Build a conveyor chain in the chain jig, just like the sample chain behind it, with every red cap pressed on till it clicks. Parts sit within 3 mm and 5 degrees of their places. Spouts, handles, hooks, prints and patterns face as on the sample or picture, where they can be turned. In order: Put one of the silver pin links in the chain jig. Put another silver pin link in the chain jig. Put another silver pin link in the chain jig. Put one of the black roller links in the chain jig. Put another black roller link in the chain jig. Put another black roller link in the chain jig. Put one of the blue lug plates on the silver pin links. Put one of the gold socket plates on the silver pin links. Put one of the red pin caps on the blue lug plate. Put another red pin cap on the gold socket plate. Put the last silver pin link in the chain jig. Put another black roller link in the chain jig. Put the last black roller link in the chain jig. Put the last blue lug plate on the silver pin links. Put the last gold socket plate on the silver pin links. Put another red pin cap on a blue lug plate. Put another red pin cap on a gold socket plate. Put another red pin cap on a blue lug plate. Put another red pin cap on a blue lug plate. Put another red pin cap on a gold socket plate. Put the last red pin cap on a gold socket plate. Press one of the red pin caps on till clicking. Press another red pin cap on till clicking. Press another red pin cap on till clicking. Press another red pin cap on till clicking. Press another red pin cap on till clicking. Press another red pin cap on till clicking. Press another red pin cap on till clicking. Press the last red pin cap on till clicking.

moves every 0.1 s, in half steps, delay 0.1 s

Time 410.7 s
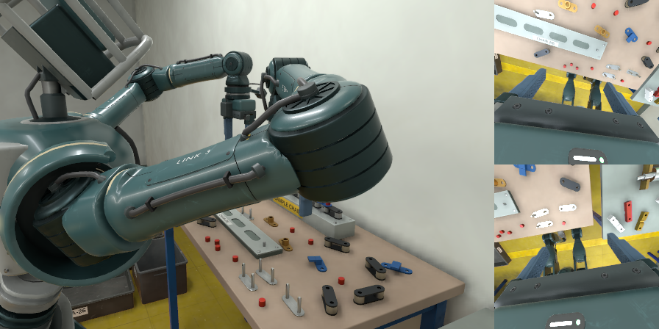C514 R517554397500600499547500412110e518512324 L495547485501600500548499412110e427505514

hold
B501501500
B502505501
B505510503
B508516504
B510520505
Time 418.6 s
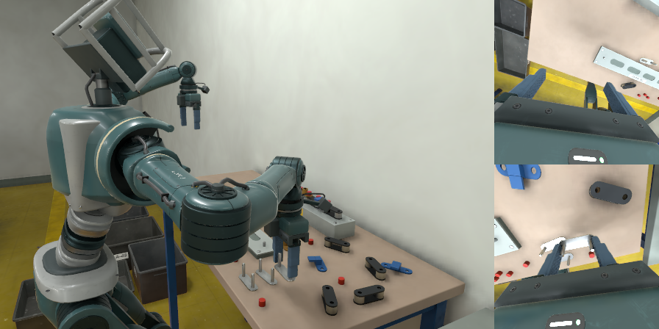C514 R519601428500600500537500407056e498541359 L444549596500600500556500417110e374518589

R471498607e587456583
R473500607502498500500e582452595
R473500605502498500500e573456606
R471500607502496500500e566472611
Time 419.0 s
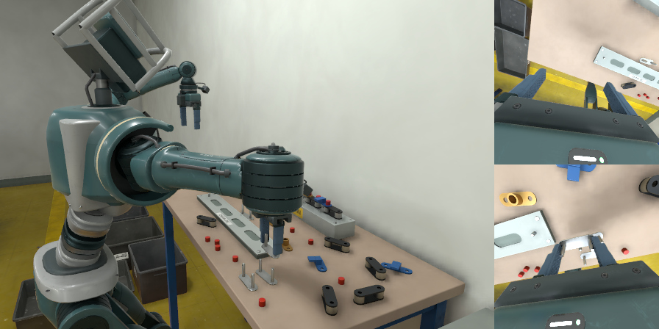C514 R514600447500600500539500408056e512534373 L444549596500600500556500417110e374518589

R471502607e556480616
R471506605500496500500e544480623
R474508601
R476512592502498502500
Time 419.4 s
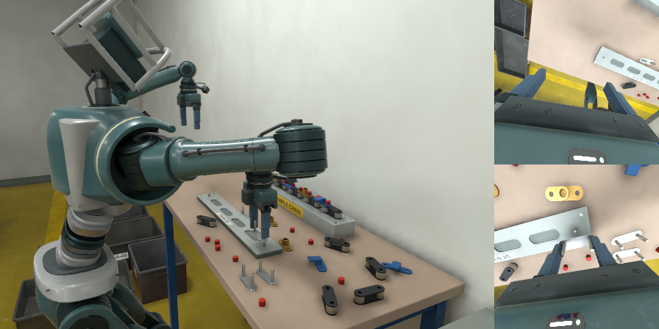C514 R507601472500600499541499409056e525528405 L444549596500600500556500417110e374519589

R480516572502498502500
R488520547
R496520524
R499516508
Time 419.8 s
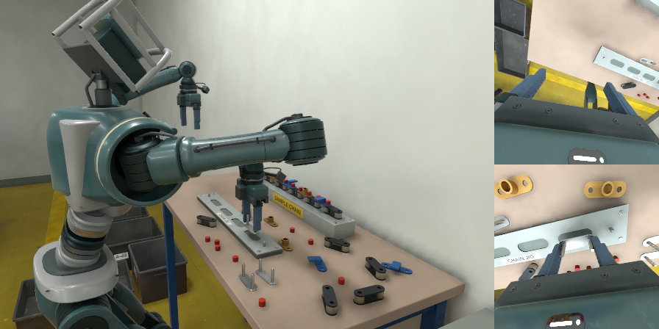C514 R504604485500600500542500409056e527530418 L444549596500600500556500417110e374519589

R500508500
hold
hold
hold
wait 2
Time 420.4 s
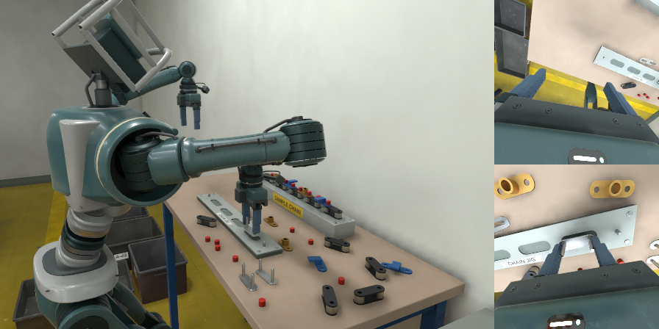C514 R504606486500600500542500409056e527530418 L444549596500600500556500417110e374519589

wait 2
R504506498500498498500
R505512494
R505512494
R502510498
R500508500
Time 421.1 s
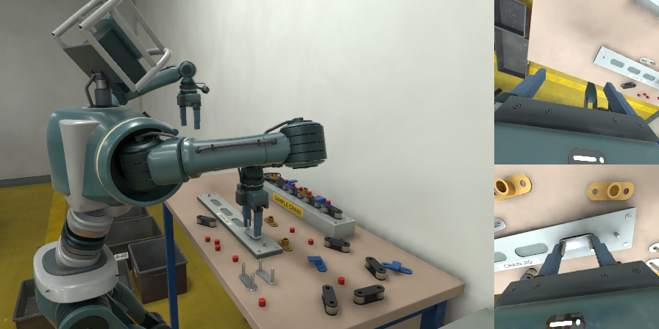C514 R505608485500600500543500410056e527531417 L444549596500600500556500417110e374519589

R500508500
R500504500500500498500
hold
hold
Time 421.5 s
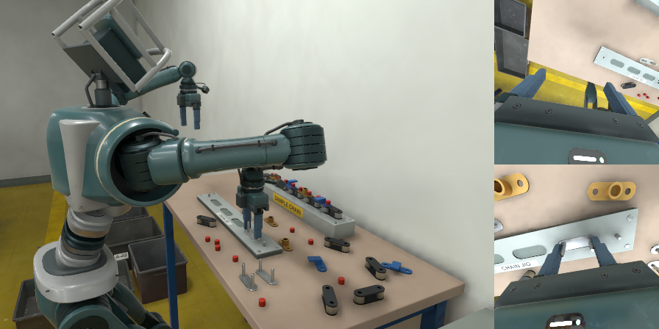C514 R505609485501600500543499410056e527532418 L444549596500600500556500417110e374519589

hold
R500500500500500500515
hold
hold
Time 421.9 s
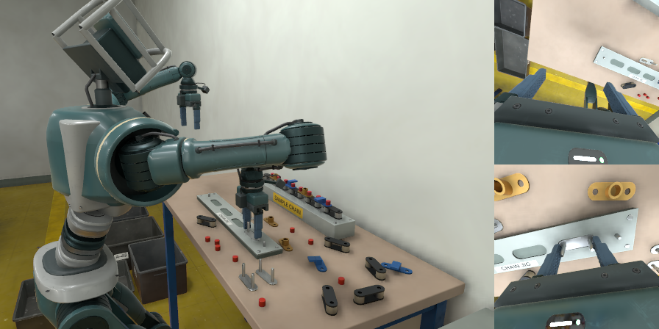C514 R505609485501600500543499410068e527532418 L444549596500600500556500417110e374519589

hold
R500490500
R500468500
R501452486e494474480
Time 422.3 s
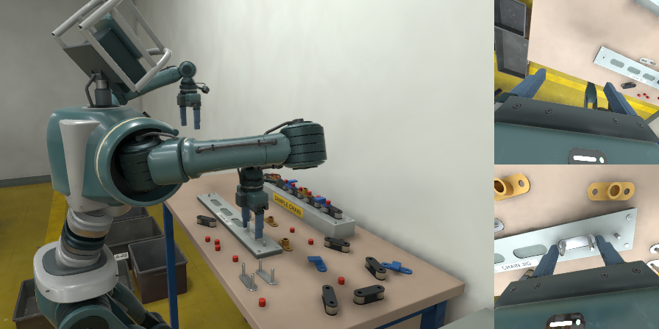C514 R505607485501600500543499410071e527530417 L444549596500600500556500417110e374519589

R505452459500498502500e491472447
R510464431500496502500
R515480412498494500500
R516492404498494500500
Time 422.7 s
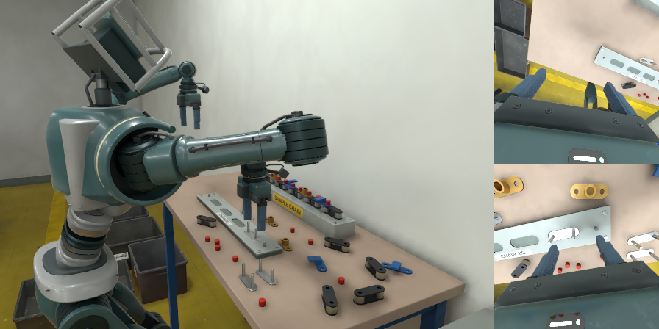C514 R506599472501600500545500411071e524527402 L444549596500600500556500417110e374518589

R516498402500494500500
R516502402500494500500
R516502402498494500500
R514504406498496500500
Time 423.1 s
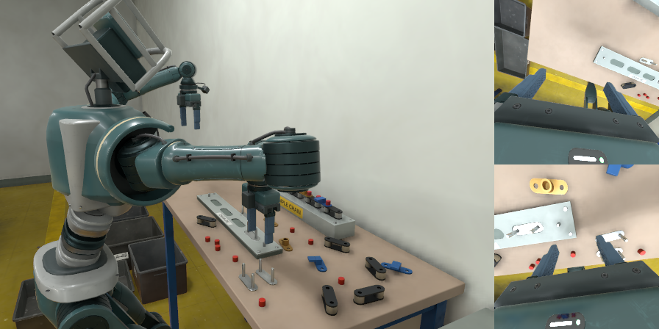C514 R510599452500600500549500413071e515533378 L444549596500600500556500417110e374518589

R513506415498496500500
R510510431498496500500
R508514453
R504514474
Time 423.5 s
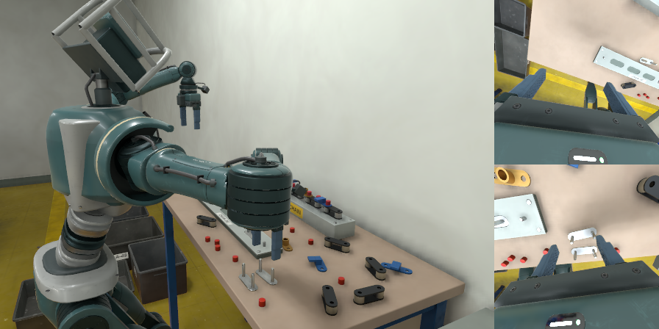C514 R511601437499600500552500414071e503539363 L444549596500600500556500417110e374518589

R501512490500498500500
R500508498
hold
hold
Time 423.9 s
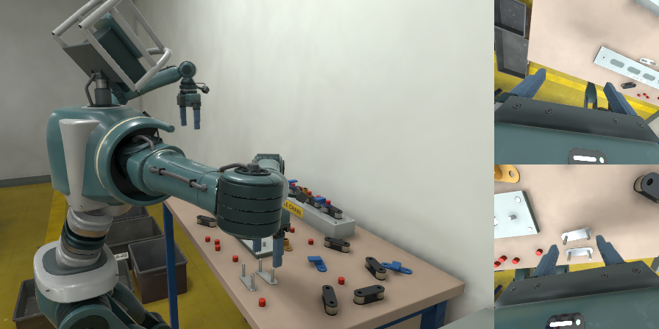C514 R512603436499600500552500415071e501540362 L444549596500600500556500417110e374518589

hold
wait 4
R500516502500500502500
R500532502
R500540500
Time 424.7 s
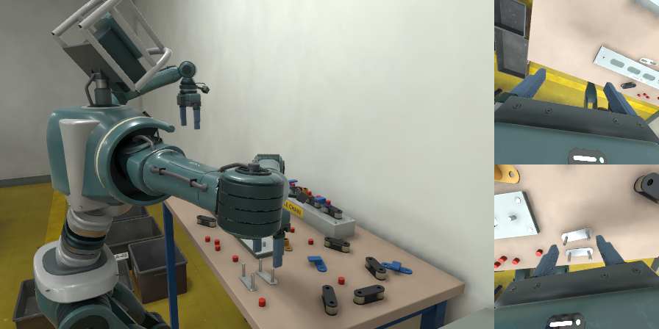C514 R512605436499600500552501415071e502540363 L444549596500600500556500417110e374518589

R498538500
R498530500
R500520500
R500510500
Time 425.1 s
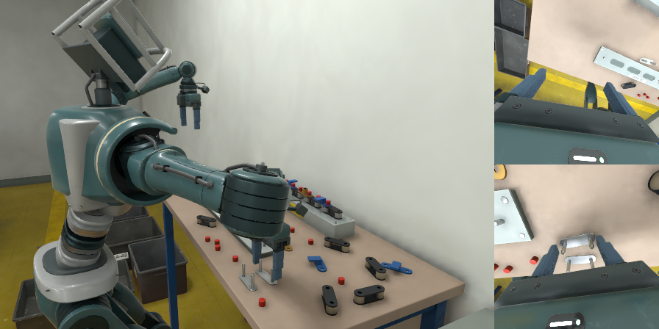C514 R511612436499600500552501415071e503541364 L444549596500600500556500417110e374518589

hold
R500500500
hold
R500500500500500500460
R500500500500500500460
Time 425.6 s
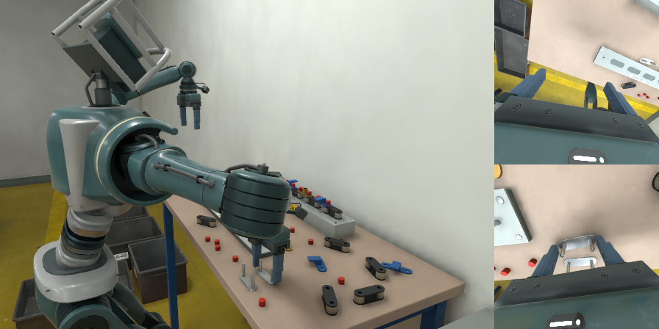C514 R512613436499600500552501415071e503541364 L444549596500600500556500417110e374518589

R500500500500500500460
R500500500500500500460
R500500500500500500490
R500500500500500500490
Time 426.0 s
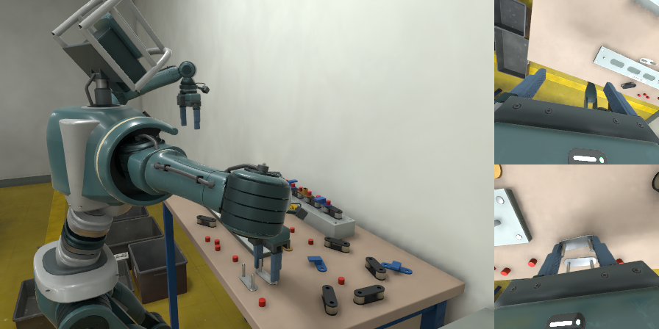C514 R512613436499600500552501415057e503541364 L444549596500600500556500417110e374518589

R500496500500500500490
R500476500
R499450506
R494432529498502500500
R487428555498504500500e546462550
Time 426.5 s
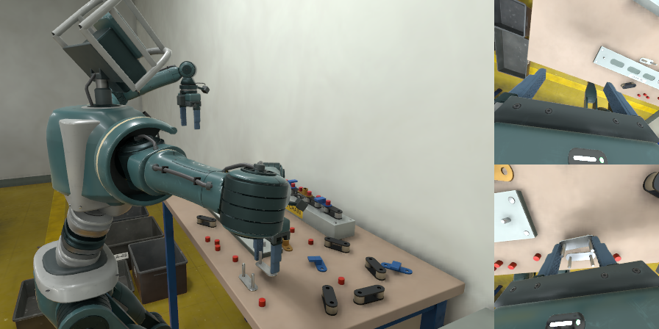C514 R511604438499600500552501414056e504539365 L444549596500600500556500417110e374518589

R481450582500504500500e565452581
R476476596500504500500e571450602
R471494605500504502500e568458619
R471498609502504500500e557464624
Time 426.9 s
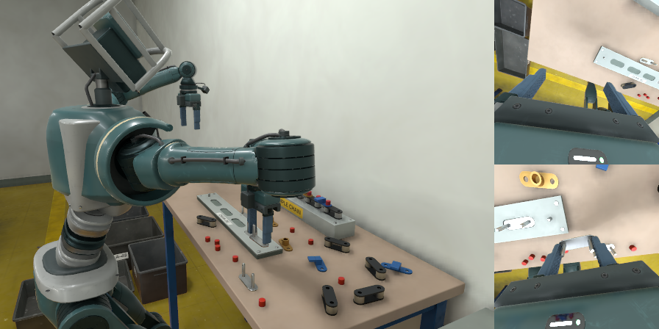C514 R507597457499600499549499413056e518529385 L444549596500600500556500417110e374518589

R471500609502504500500e545474625
R471500607502504500500e532482622
R473502607502504502500e520486621
R473502607502504502500
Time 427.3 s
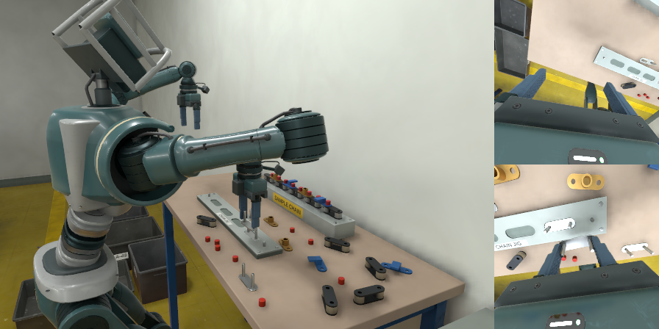C514 R501597480499600499546499411056e526524412 L444549596500600500556500417110e374518589

R473500607502504500500
R473504605502504500500
R476518592500504500500
R482530576500504500500
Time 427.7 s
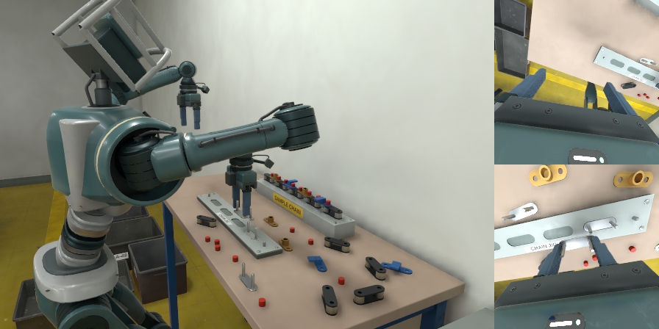C514 R495598501499600499543499410056e525525436 L444549596500600500556500417110e374518589

R490536547
R498536520
R500526504
R502514500
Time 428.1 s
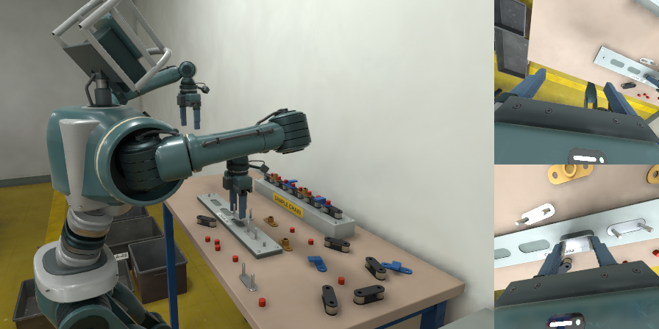C514 R494605507499600499543499409056e524530443 L444549596500600500556500417110e374518589

hold
hold
hold
R500500500
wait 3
R500508498502500498500e498496502
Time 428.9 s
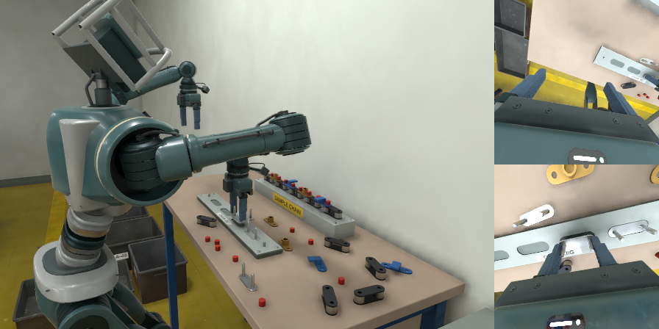C514 R494606508500600499543499409056e524530443 L444549596500600500556500417110e374518589

R502514498
R502514500
R500512500
R500510500
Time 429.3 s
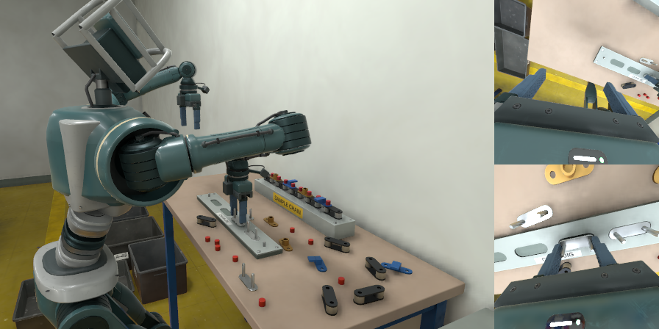C514 R495608507501600500543500409056e524530443 L444549596500600500556500417110e374519589

R500508500
hold
hold
R498502500500500500515
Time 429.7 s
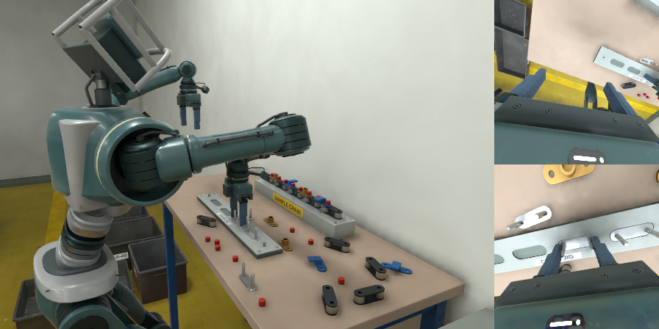C514 R495609507501600500543500409056e524531443 L444549596500600500556500417110e374519589

hold
hold
hold
R500486500
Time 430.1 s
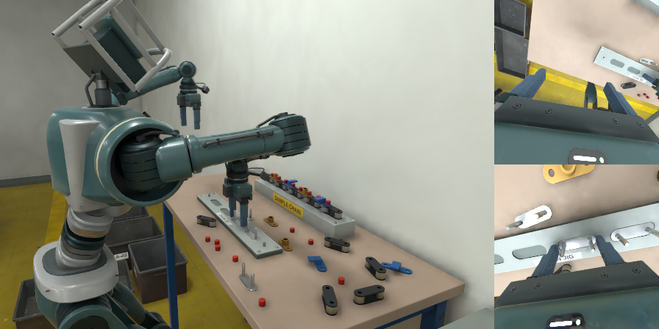C514 R494610507501600500542500409071e524531443 L444549596500600500556500417110e374519589

R502462500
R508450519500496500500
R517454555500492500500
R523470580498488500500
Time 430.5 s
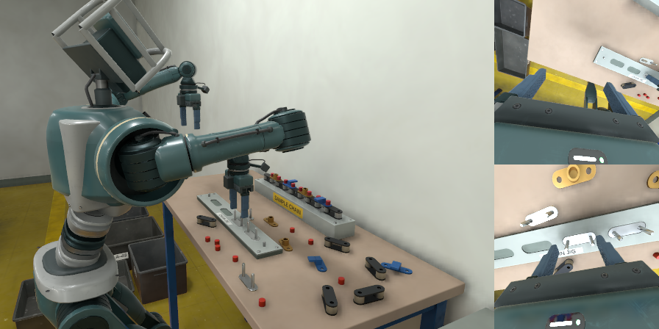C514 R496601512501600500545500411071e523528445 L444549596500600500556500417110e374519589

R525486588498488500500
R522502574500490500500
R516512551500492500500
R510516529
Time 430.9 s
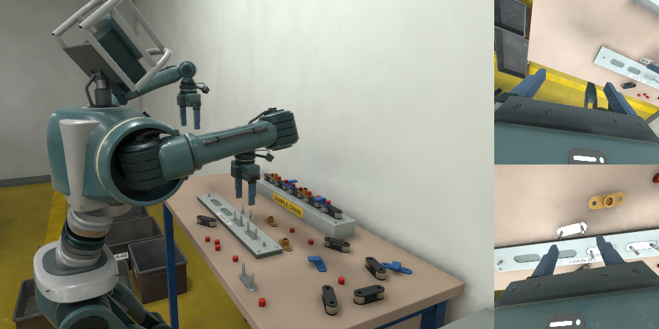C514 R501600528500600499552499414071e518530457 L444549596500600500556500417110e374519589

R505514512
R502510502
hold
hold
